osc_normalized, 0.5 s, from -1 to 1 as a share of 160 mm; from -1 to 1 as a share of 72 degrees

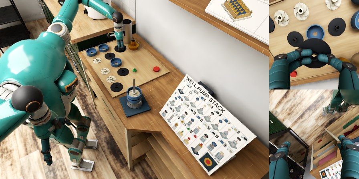R 254 -360 1135, 0 -1 -100, 0 100 -1, 126, tips 0 -75 146, 12 74 147, -12 74 147. L 339 455 951, 1 0 -100, -31 95 0, 13, tips 0 17 129, 12 -13 131, -12 -13 131. Base. Camera 558 -613 1730, -7 66 -75, 99 10 -1

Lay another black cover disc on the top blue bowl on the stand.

[0.000, 0.000, 0.000, 0.000, 0.000, 0.000, -1.00, 0.000, 0.000, 0.000, 0.000, 0.000, 0.000, 0.000, 0.000, 0.000, 0.241, -0.659, 0.237, -0.001, -0.002, -0.246, 1.00, 0.000, 0.000, 0.000, 0.000, 0.000, 0.000, 0.000, 0.000, 0.000, 0.000, 0.000, 0.000]
